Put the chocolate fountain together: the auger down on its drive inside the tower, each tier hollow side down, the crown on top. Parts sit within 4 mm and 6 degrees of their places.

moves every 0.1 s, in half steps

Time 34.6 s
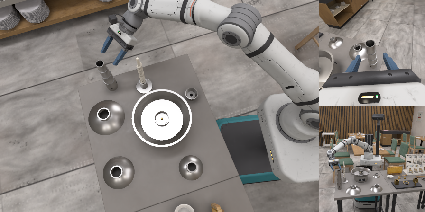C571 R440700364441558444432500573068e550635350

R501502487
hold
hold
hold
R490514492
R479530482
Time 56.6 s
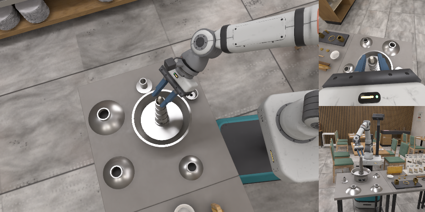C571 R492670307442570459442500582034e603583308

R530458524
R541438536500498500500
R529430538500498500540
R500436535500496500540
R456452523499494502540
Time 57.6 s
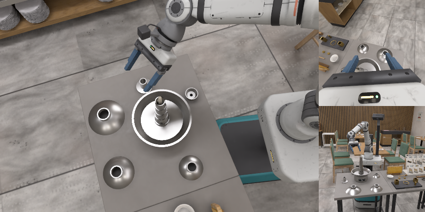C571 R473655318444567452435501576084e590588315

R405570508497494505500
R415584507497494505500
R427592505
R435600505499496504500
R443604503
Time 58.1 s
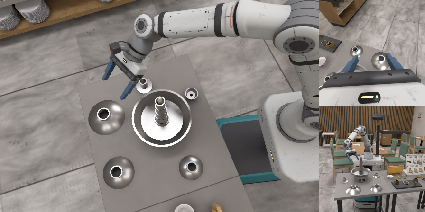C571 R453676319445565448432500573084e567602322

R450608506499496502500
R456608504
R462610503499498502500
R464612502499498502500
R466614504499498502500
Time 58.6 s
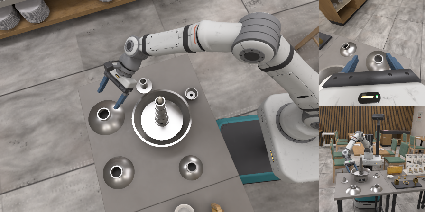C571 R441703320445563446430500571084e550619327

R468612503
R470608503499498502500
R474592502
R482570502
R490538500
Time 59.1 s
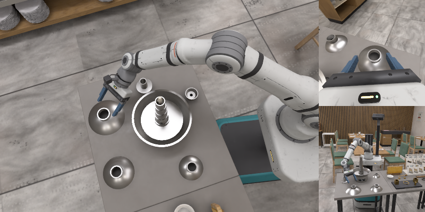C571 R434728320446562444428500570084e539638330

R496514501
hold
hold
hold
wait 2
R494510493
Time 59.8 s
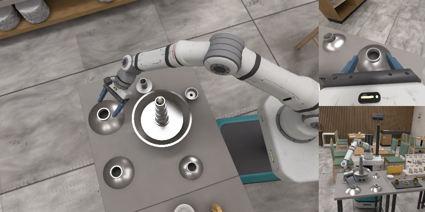C571 R434730320445562444429500570084e539640330

R487520489
R479534482
R475536479
R479534480
R484526485
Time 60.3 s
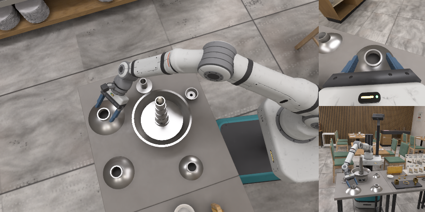C571 R430737317445562444429500570084e535648328

R492514494
hold
hold
R500498500
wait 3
R500498500500500500463
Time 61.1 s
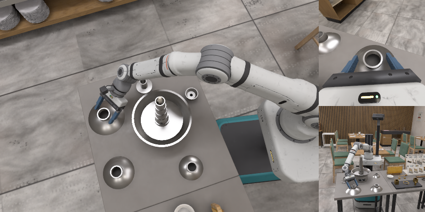C571 R428740315445562444429500570084e534650328

hold
hold
hold
hold
hold
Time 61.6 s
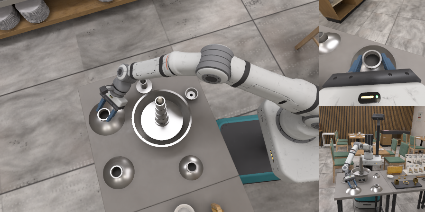C571 R428739315445562444429500570056e534650328

hold
hold
R502490500
R502470500
R504440499
R510412500
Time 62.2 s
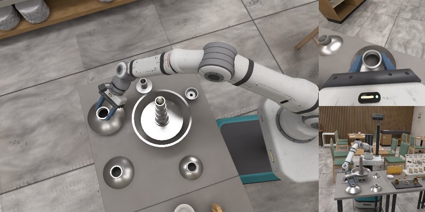C571 R428732315445562444429500570056e535646328

R520394497500502500500
R530386497500504500500
R537384493500506500500
R539386493
R539388493500504500500
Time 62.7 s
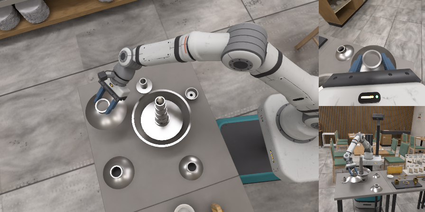C571 R436704314443562446431500573056e546623324

R540388495500506500500
R544388494500506500500
R546388493500506500500
R548392493500506500500
R550394493500506500500
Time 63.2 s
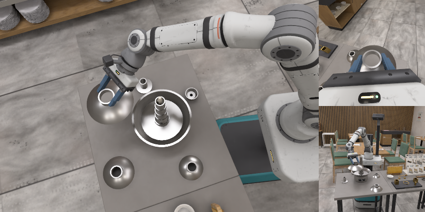C571 R447677313440563450436500577056e563604320

R556396493500506500500
R560396492498506500500
R566400491498506500500
R571406489500506500500
R581418487500506500500
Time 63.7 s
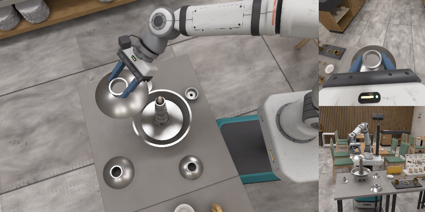C571 R462654311438562453440500580056e584590314

R593432486500506500500
R601458485500506500500
R605488484500506498500
R593522486500506498500
R570548490
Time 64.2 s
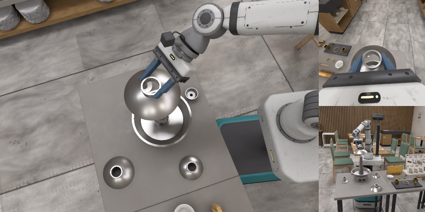C571 R488648307435562457445500583056e609582307

R542564494
R518572496
R506572499
R502568500
R502554501
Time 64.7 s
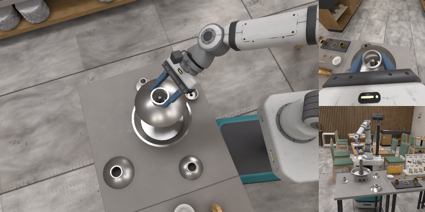C571 R492665307435562457445500583056e608582307

R502536501
R500518500
R500508500
hold
hold
hold
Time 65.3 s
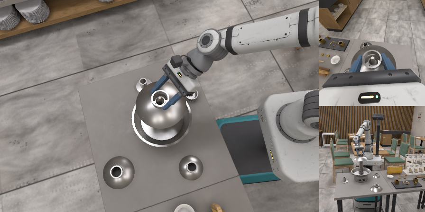C571 R492669307435563457445500583056e605583308

hold
R499510502
R499524504
R499546502500502500500
R498562500
R500572500
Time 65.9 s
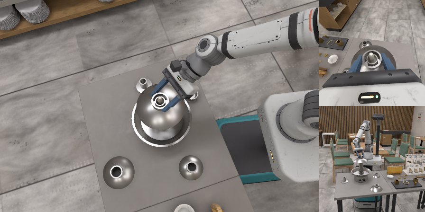C571 R491677307435562457445500584056e600584310

R500574500
R500566500
R502556500
R502542500
R502530501
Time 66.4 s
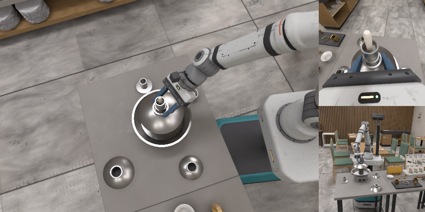C571 R491693307435562457445500584056e590587313

R500524500
R500524500
R500528500
R500532500
R500536500
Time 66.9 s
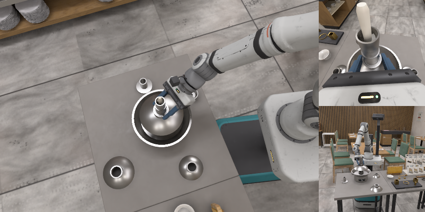C571 R491700307435562457445500584056e585590315

R500536500
R502530500
R502522500
R502512500
hold
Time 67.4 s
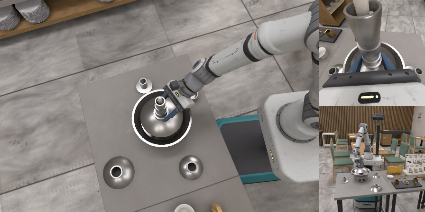C571 R491706307434562457445500584056e579593317

hold
hold
R500502500500500500523
hold
hold
hold
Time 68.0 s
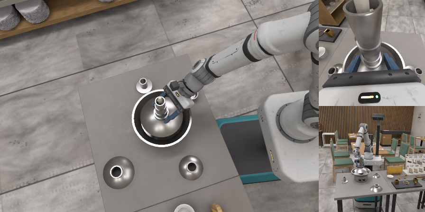C571 R491707307434562457445500584069e579593317

hold
hold
R502496501
R514486509
R529472518
R548452530
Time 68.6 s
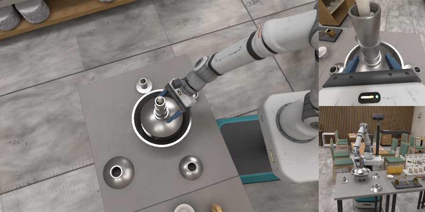C571 R494704309434562457445500584079e583591317

R562434535
R570418529501500498500
R567410515
R550406486501500498500
R531408458501500496500
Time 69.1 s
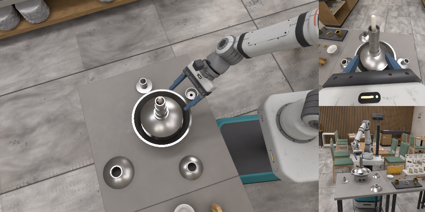C571 R508687314435563458446500584079e608582310

R506418431503500495500
R486434413503500495500
R465460401503500493500
R450486401503502493500
R437514408503502495500
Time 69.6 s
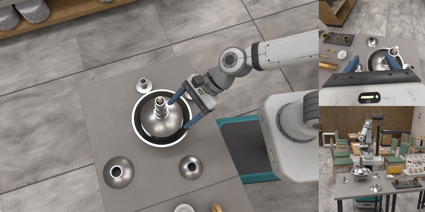C571 R505671292438568461446500584079e618580303

R431538417501502496500
R426558429501500496500
R424570440
R426580447501500498500
R428584455
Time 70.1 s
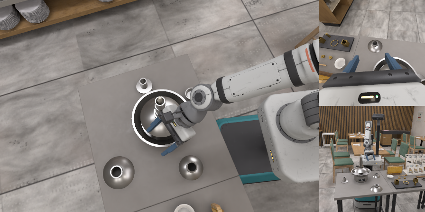C571 R488685275440570462447500585079e595585300

R427588461501502498500
R428590465
R429592469
R430594471500500500500
R430596473501500498500
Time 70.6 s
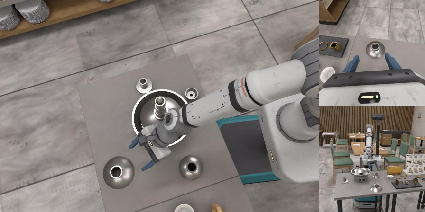C571 R472704266441572463447500585079e569598295

R431596475
R432592475
R437584478
R449568483
R465548490500502500500
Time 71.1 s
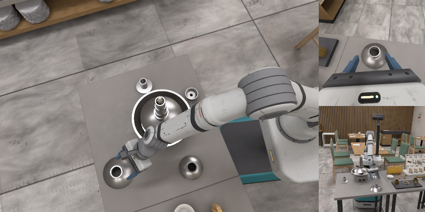C571 R454728258442573464447500585079e550616290

R483524496
hold
hold
hold
hold
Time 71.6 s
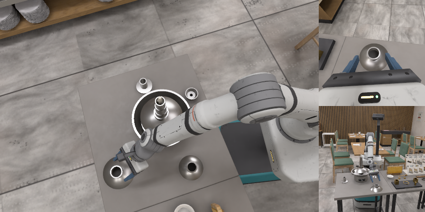C571 R452731258441573464448500585079e547619289

R491510498
R484522493
R475536489
R472540486
R474536487
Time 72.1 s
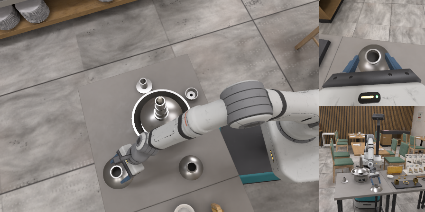C571 R447738255442573464448500585079e543625288

R479528490
R489516496
hold
hold
hold
hold
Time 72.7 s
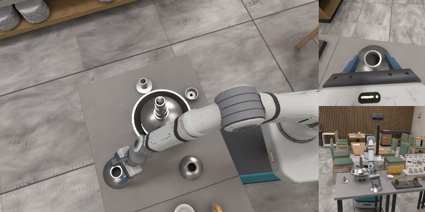C571 R445741254441573464448500585079e541629287

R500498500500500500463
hold
hold
hold
hold
hold
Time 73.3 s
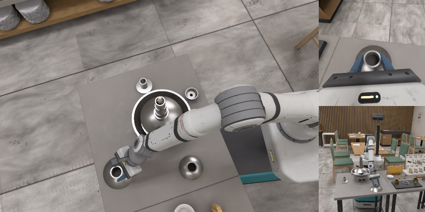C571 R445741254441573464448500585049e541629287

hold
hold
R502496500
R500482500500500500491
R500460502
R506428507
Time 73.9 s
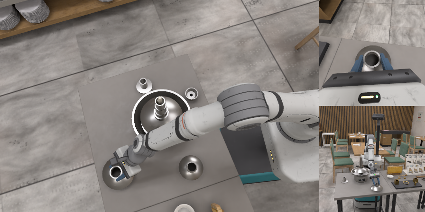C571 R445736255441573464448500585048e542627287

R513406513
R521392520
R527392529
R530392532
R531394536
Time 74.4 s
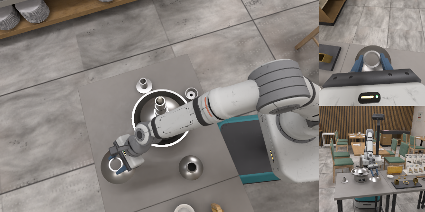C571 R451710261441573464448500585048e555610292

R533394535
R533396535
R536396539
R536398541
R539400542
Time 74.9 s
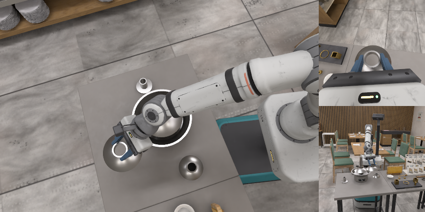C571 R460684271442573464448500585048e572596297

R541402544
R543404545
R546406549
R550412554
R553416560
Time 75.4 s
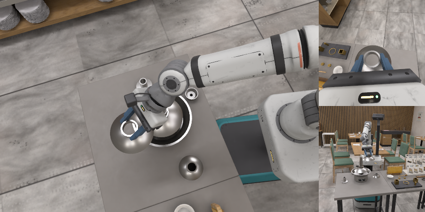C571 R471661283442573464448500585048e591586302

R558426564
R563438569
R569458574
R569478576
R560510564
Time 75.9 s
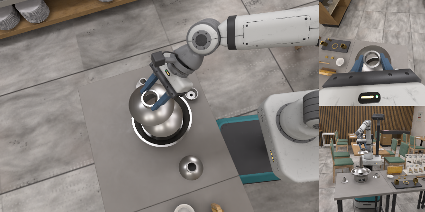C571 R487649301441573464448500585048e608582305

R544536549
R525558529
R511566514
R503566505
R500560502
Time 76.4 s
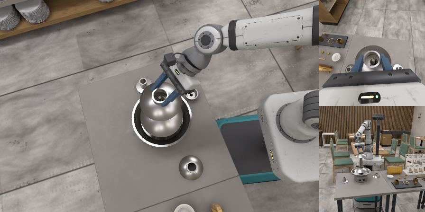C571 R492662307442573464448500585048e609582306

R500544502
R502528500
R502512500
hold
hold
R500498500
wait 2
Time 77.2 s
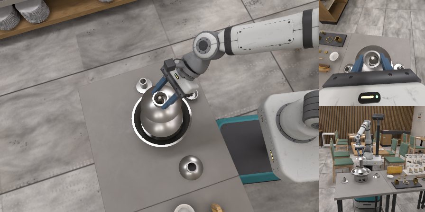C571 R492669307442573464448500585048e606582307

R499512502
R495526503
R495546503
R499556502
R502552501
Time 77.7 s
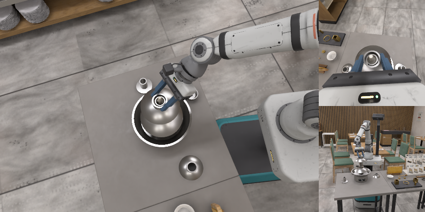C571 R491677307442573464448500585048e601583308

R502536500
R500524500
R500522500
R500528500
R502534500
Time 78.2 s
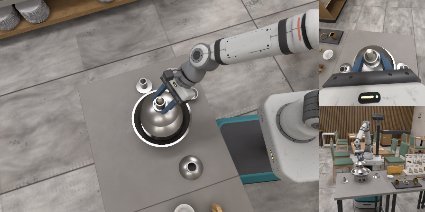C571 R491685307442573464448500585048e596585310

R502536500
R500534500
R500530500
R500522500
R502512500
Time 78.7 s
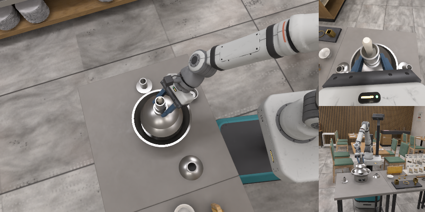C571 R491693307442573464448500585048e591587311

hold
R500500500
hold
hold
R500500500500500500524
hold
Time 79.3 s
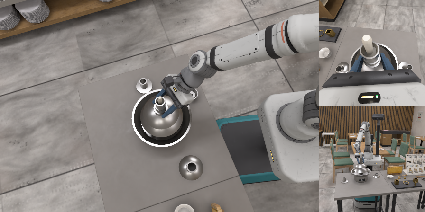C571 R491694307441573464448500585056e591587311

hold
hold
hold
hold
R510496506
R526490514
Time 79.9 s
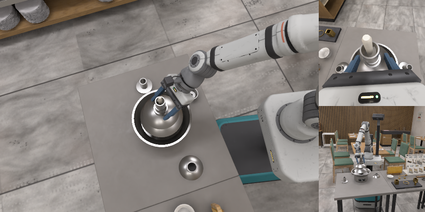C571 R492694307441573464448500585072e591587311

R549482524
R571474531500504498500
R576470517499510496500
R565474487497516495500
R547484446497522495500
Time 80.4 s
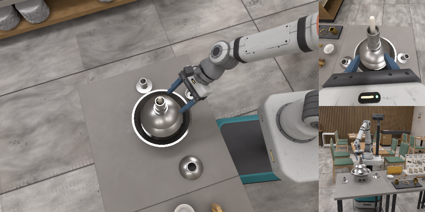C571 R506688312441573466452501588072e607582308

R533494412494528493500
R526500391492532492500
R527510385489532490500
R527522387489532490500
R530534390491532488500
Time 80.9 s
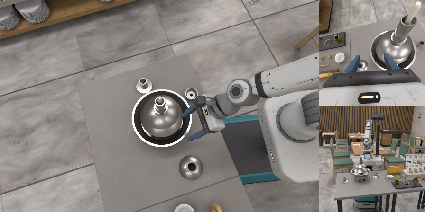C571 R515689286439576478479510597072e618580301

R531544396493532487500
R532556406496534484500
R531566421499536486500
R530572434502538489500
R525572449506540492500
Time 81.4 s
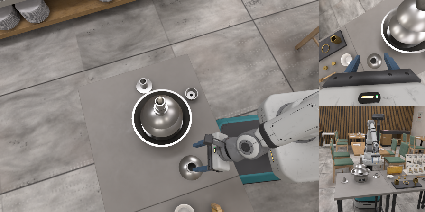C571 R523703264443582496511513599072e608582293

R521570460509540494500
R518568471510540498500
R514564480513538501500
R511562487514538505500
R508560490514538507500
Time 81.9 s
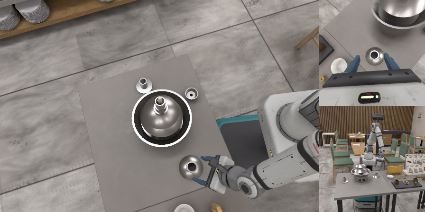C571 R527718258447582520541504591072e592590273

R507556494515536511500
R505552495515534513500
R503542497511528514500
R501530498509520510500
R500518500506512507500
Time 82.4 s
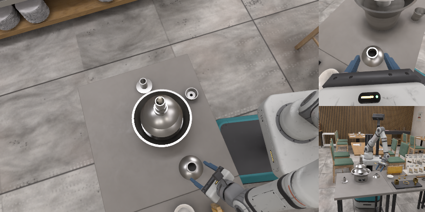C571 R528732256448572545566500575072e582603255

hold
hold
hold
hold
hold
R493510506
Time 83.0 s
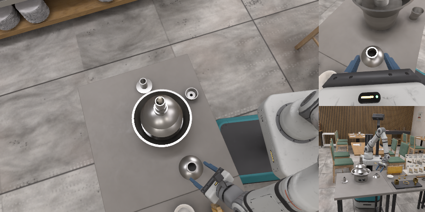C571 R528733256448571548568500574072e581604254

R486522511
R478534520
R472538523
R476536522
R481528515
